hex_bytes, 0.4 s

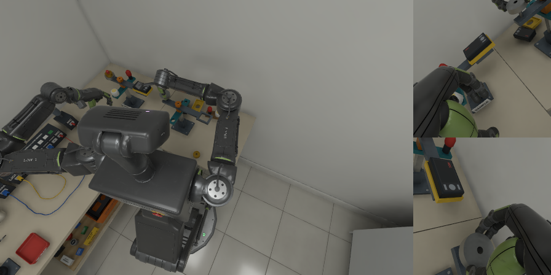R -230 751 674, -1 100 1, -28 -1 96, 45, tips 15 16 124, 24 76 125, 6 76 125, -10 43 56, -22 41 51. L -501 721 561, 1 100 0, -51 1 -86, 45, tips 15 -16 124, 24 -77 125, 6 -77 125, -10 -40 66, -22 -39 59. Base. Camera 1017, -1 88 48, 100 1 0

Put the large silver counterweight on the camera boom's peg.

8017F6877800800800B00800800800800800800800800800800800800800800800800800800800800800869800800800800800800800800800800800800800800800800800800
